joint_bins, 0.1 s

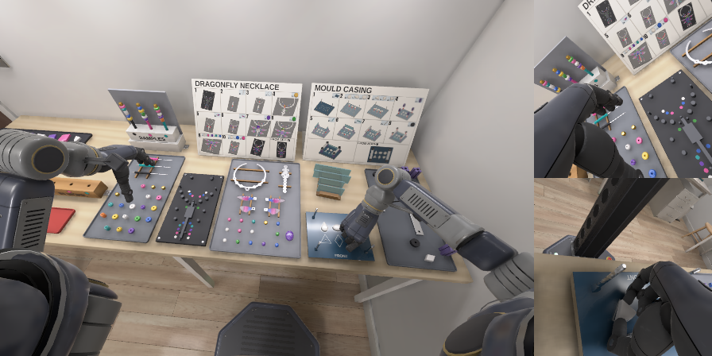R joints 56 59 -96 74 92 -96 -122, 373 -242 11, 1 0 -100, -80 59 0, 10, tips 18 29 106, 18 64 107, 7 45 63, -10 43 56, -22 42 51. L joints 89 54 -62 119 58 -92 9, 403 370 229, 0 0 -100, -100 0 0, 96, tips 15 12 123, 21 -106 124, 4 -106 125, -13 -107 122, -28 -104 102. Torso joints 660. Base. Camera 105 9 664, 60 5 -79, 9 -100 0

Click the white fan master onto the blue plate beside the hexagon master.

129 129 129 130 129 127 130 0 128 128 128 128 128 128 128 128 128 128 128 128 128 128 128 128 128 128 128 128 128 128 255 128 128 128 128 128 128 128 128 128 128 128 128 128 128 128 128 128 128 128
